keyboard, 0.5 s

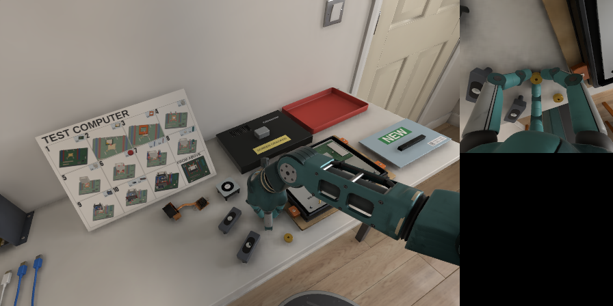R 32 543 327, 0 100 0, 83 0 -56, 21, tips 0 -18 152, 15 9 152, -17 10 152. Base. Camera 559, -9 67 74, 99 13 0

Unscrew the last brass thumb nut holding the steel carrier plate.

> r13 z7 thumb 0 -1 0 index 2 1 0
